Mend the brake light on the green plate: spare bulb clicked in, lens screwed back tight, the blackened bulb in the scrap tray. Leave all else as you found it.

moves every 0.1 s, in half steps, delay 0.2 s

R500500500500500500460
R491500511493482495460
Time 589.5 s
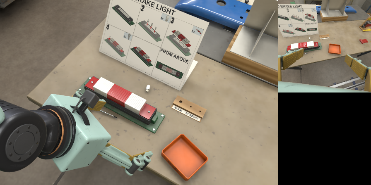C557 R495649321547579539565500424176e403477273

R478500529484452488460
R468502543479434483460
R466504543479428483460
R464508543479426483460
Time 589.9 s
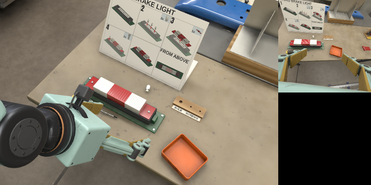C557 R492649325542580543580490440148e403477273

R466510543479426483460
R466514543482426484460
R467516541482428484460
R467518539482426484463
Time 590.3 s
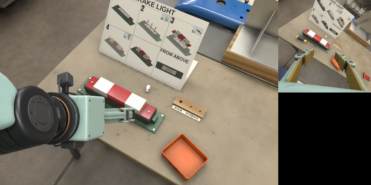C557 R485650334529582549595471492090e405478275

R465516541482426484500
R467518539484426484500
R469518539484426484500
R471518538484426484500
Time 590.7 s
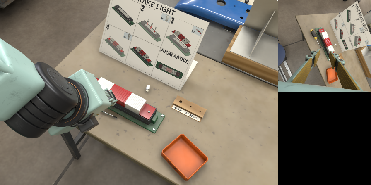C557 R477654343513587548580462546046e408479279

R471518536484426484500
R471518536484426484500
R471518536484426486500
R471518536484426486500
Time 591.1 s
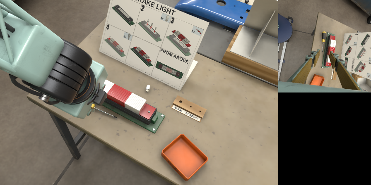C557 R471658350500592540538463585046e412482287

R473520536484426486500
R470520534484426486500
R472518534484426484500
R472520534484426486500
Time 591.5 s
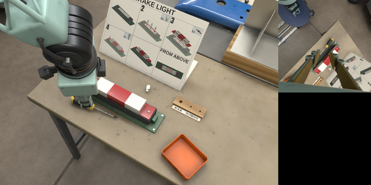C557 R465662358492596526483473595046e414484297

R472520534484428486500
R474520534484428486500
R472520532482426486500
R474522534480426489500
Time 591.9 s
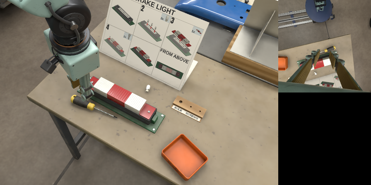C557 R459666365493599509433489573046e413487308

R474522534480428489500
R474524534480428489500
R474522534480426487500
R472524534478426487500
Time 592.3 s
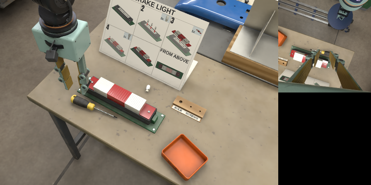C557 R453671372502600493404503528046e409491322

R472524532478428489500
R474526534478428489500
R474528532476428489500
R474530534474428489500
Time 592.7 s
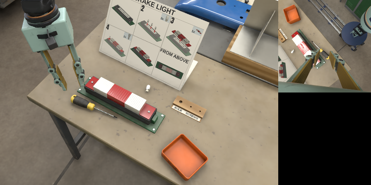C557 R448676379517597482405511472046e402495336

R474532534474428489500
R476530532476434489500
R479526527479444491500
R485522520485456494500
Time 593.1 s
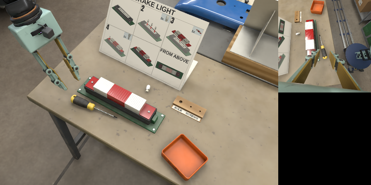C557 R442682386535591478434507425046e394501350

R490516514489468495500
R493508507495482497500
hold
hold
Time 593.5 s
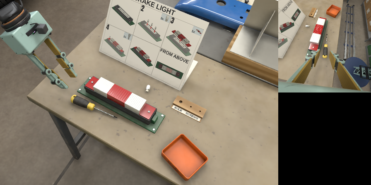C557 R440686390546587479459500409046e387506359

hold
hold
hold
hold
hold
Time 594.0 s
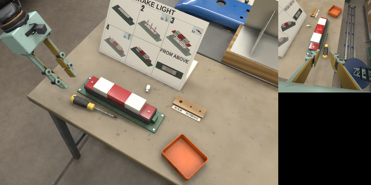C557 R439687390546587480460500408046e386507359

hold
R509532491498500500494
R519566479
R525582476500502500500
R519572477
R516562482
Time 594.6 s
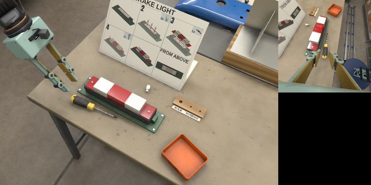C557 R441693389546586479460499409040e390511364

R513558490
R509548493
R508542497
R506526497
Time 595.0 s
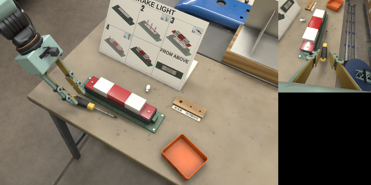C557 R445708385546586479458500409040e396521372

R502512500
hold
hold
hold
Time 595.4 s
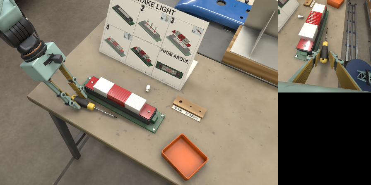C557 R446714384546586479459500409040e399526376

R500500500500500500485
R500500500
hold
hold
hold
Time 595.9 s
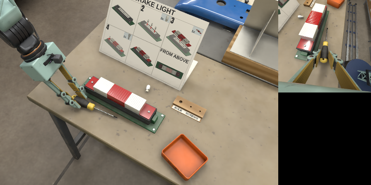C557 R446714384546586479459500409033e399526376

hold
R500466500
R500432502502502500500
R504412514506510499500
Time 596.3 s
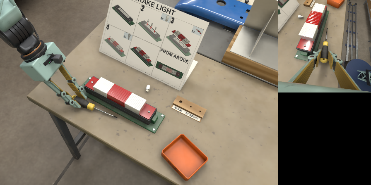C557 R446713384546586479459500409033e399526376

R513414535512520496500
R522418560518536496500
R531424579525548494500
R541436591529556494500
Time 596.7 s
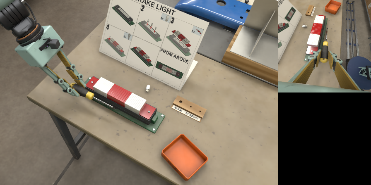C557 R448695389545587481450507414033e395513365

R545442593532560496500
R551446592534562499500
R556450587535562503500
R562454582533564506500
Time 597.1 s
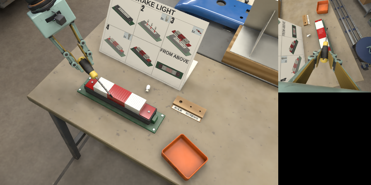C557 R456681408538590481419523446033e397509359

R563462576531564508500
R566470572530564512500
R568480565530564516500
R569498559529564520500
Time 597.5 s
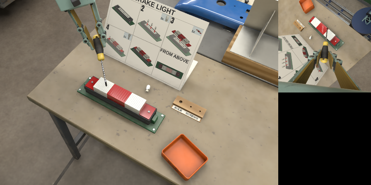C557 R468672425524596486403524495033e406512358

R566518554525560523500
R552544539521548519500
R533566522514532514500
R510566499509516505500
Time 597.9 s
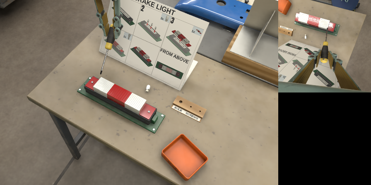C557 R481672437505600495409506542033e421520359

R494548485
R487510476
R486480474
R482462468
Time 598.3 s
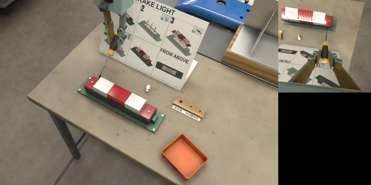C557 R483683437500600500414500551033e429527361

R479460465
R476462461
R476464459497500505490
R474468455
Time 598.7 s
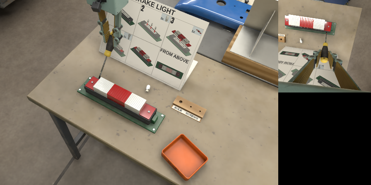C557 R479676430501600501414500551032e425518355

R473472453494500503500
R469476452494500503490
R471480453494500503490
R473486453493500505500
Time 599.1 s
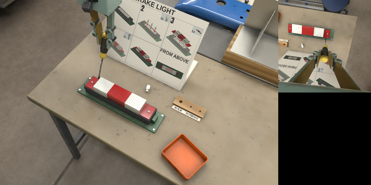C557 R473669421501600501414500551031e420510347

R474490457
R479494467
R482496472
R487498482
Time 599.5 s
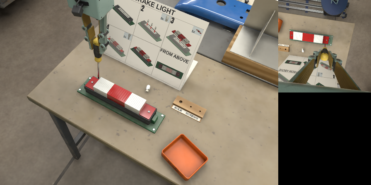C557 R468666412500600500414500551031e416504341

R492500487
R495500493
R497500494
R497500496
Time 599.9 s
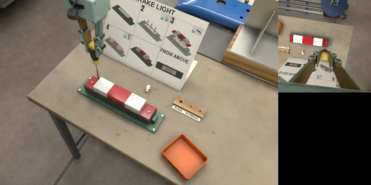C557 R466666408500600500414500551031e415502338

hold
hold
R498474498
R498452498496506503500
R498456498496534503500
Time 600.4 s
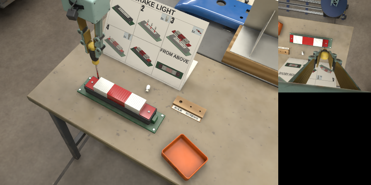C557 R466666408500600500414500551031e414501338

R502486502498564500500
R502502502498580498500
R500500500500582498500
R500500502502582498500
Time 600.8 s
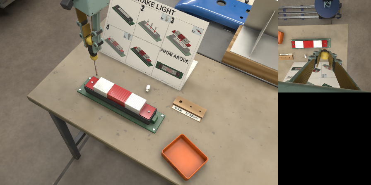C557 R465659407499600498429500570031e413499336

R500500500502582498500
R500500500502580498500
R498500500502580498500
R498498500500580500500
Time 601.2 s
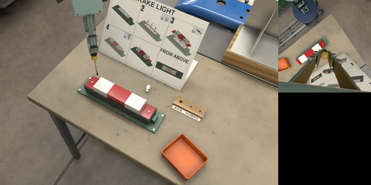C557 R465659407499600499483501598031e413499335

R500498500500582500500
R500500500500582500500
R500500500500582500500
R500500500500582500500
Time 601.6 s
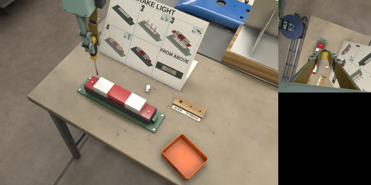C557 R465659407500600500542501591031e412499335

R500498500500582500500
R495498495500580498500
R483494480500580498500
R474492469500582500500
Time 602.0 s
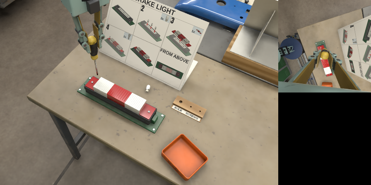C557 R465659407499600500586501550031e412499335

R474502469500582500500
R481512478500574500500
R490512489498544502500
R495504495498514502500
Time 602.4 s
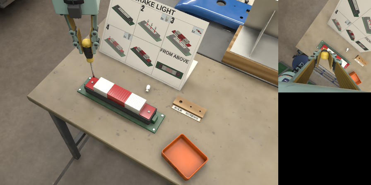C557 R461659402501600501600499492031e409495331

R500500500
R500500500500500500500
R500498500500502500500
R500500500
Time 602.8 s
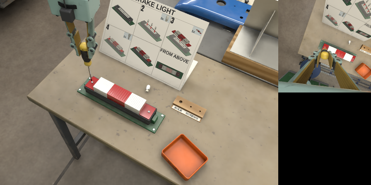C557 R459660401500600500596500473031e409495331

hold
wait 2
R502502500
R502504500
R502508500
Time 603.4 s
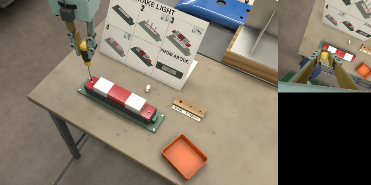C557 R460660401500600500596500472031e409495331

R500510500
R500510500
R500510500
R500500500
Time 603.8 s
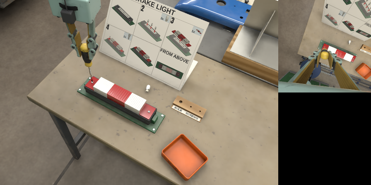C557 R460662401500600500596500472031e410496332

hold
hold
hold
hold
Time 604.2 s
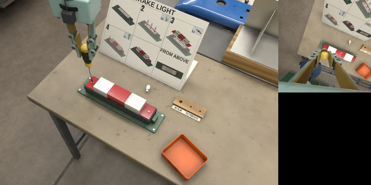C557 R460662401500600500596500472031e410496332

hold
R500502500
R500506500500494500500
R500506500500466500500
R500506500500436500500
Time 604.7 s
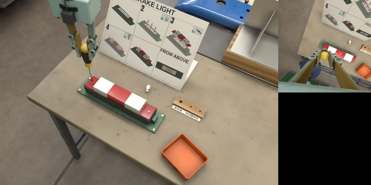C557 R460662401500600500596500472031e410496332

R500506500500420500500
R500506500500416500500
R500506500500416500500
R500506500500416500500
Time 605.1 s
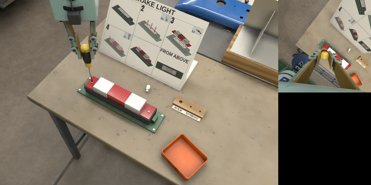C557 R460663401500600500599500511031e410496332

R500506500500416500500
R500506500500416500500
R500506500502416500500
R500506500502416500500
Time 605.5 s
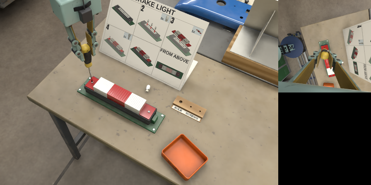C557 R460662401500600500575500566031e410496332

R500504500500416500500
R500504502500416500500
R500504500500418500500
R500504500502418498500
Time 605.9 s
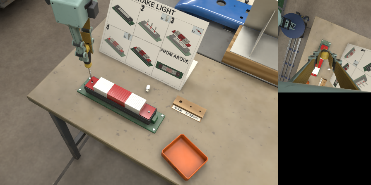C557 R460663401500600500522500598031e410496332

R500504500500416498500
R500504502500416500500
R500504502500416500500
R500504500502418500500
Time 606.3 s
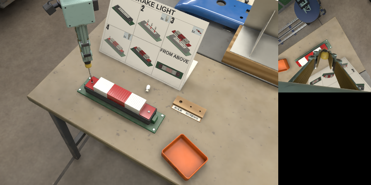C557 R460663401500600500461500592031e410496332

R500504500502418498500
R500504500502418500500
R500504500502416500500
R500504500502416500500
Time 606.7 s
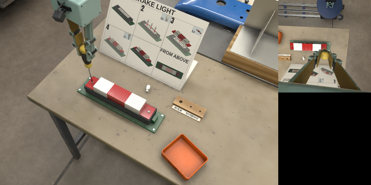C557 R460663401500600500415500553031e410496332

R500504500502418500500
R500504502500418500500
R500504500502418500500
R498504500502416500500
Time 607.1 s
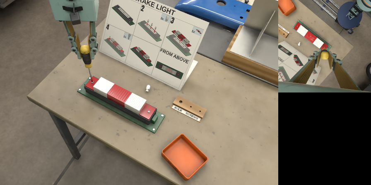C557 R460663401500600499400500493031e410496332

R500504500502416500500
R500504502502416500500
R500504502500418500500
R500504500502418500500
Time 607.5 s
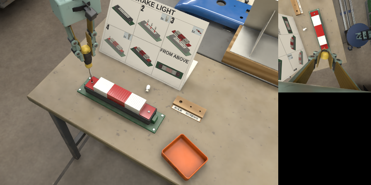C557 R460663401500600500423500436031e410496332

R500504500502418500500
R500504500502418500500
R500504500502416500500
R500504500502432500500
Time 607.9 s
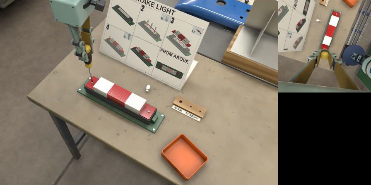C557 R460663401500600500474500404031e410496332

R500504500502466500500
R500504502500490502500
hold
hold
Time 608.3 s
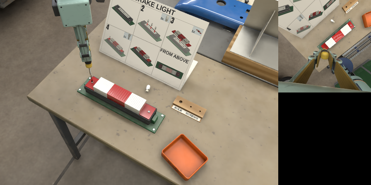C557 R460663401500600500519500402031e410496332

R500496500
R500488500502506500500
R500488500502536500500
R500494498502568500500
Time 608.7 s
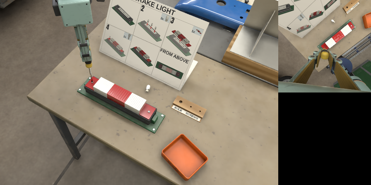C557 R460663401500600499520499402031e410496332

R500500500500582502500
R500500502498582502500
R500498502498582500500
R500500500500582500500
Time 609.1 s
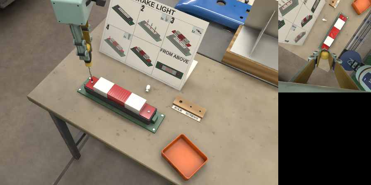C557 R460661401500600501479501402031e409495331

R500500500500582498500
R500500500500582500500
R498498500500582500500
R500498498500584500500
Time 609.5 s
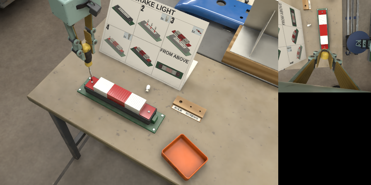C557 R460661401500600500427500432031e409496331

R500500500500584500500
R500500500500582500500
R500500500500582500500
R500500500500584500500
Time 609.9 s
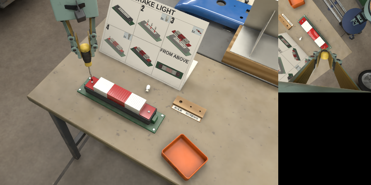C557 R460661401500600500401500488031e409495331

R500500500500584500500
R500500500500584500500
R500498500500582500500
R500500500500582500500
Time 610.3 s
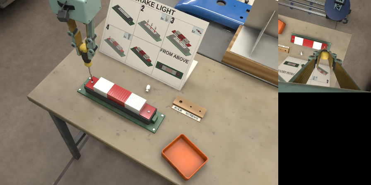C557 R460661401500600500412500548031e409496331

R500500500500584500500
R500500500500584500500
R500500500500582500500
R500498500500582500500
